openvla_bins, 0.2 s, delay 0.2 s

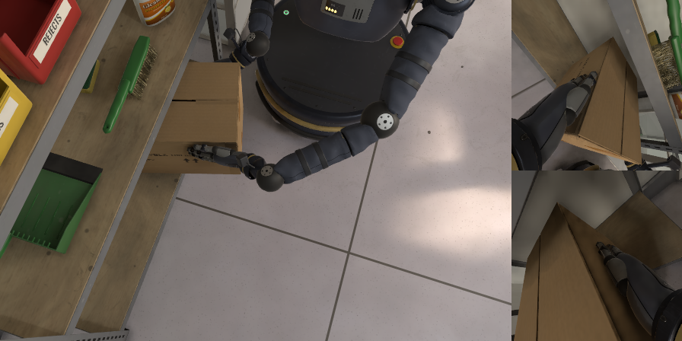R -160 -232 1358, -41 91 -5, -74 -30 60, 30, tips 56 104 74, 27 144 97, 4 154 102, -18 145 97, -40 123 85. L -105 -114 1247, -24 -87 42, 85 -40 -34, 30, tips 56 -104 74, 27 -144 97, 4 -154 101, -18 -144 98, -40 -123 85. Camera 1542, 0 -32 -95

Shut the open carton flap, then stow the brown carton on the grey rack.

125 127 139 128 128 125 71 128 128 128 128 128 128 128 128 128 128 128 128 128 128 128 126 127 140 128 128 126 39 128 128 128 128 129 129 128 128 128 128 128 128 128 128 128
